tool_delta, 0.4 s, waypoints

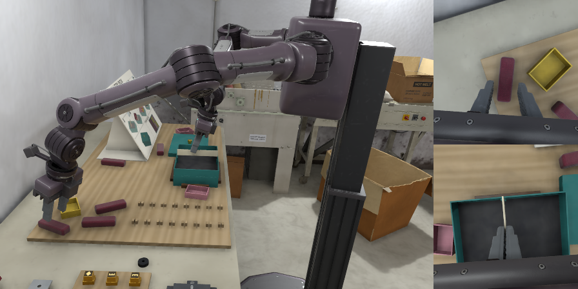R -50 483 1114, -29 96 -1, -3 0 100, 1. L -382 520 748, -27 96 11, 37 0 93, 38. Base. Camera 592, 2 38 92, 100 -6 0

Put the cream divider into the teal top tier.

R499500504500500500499 B500500500
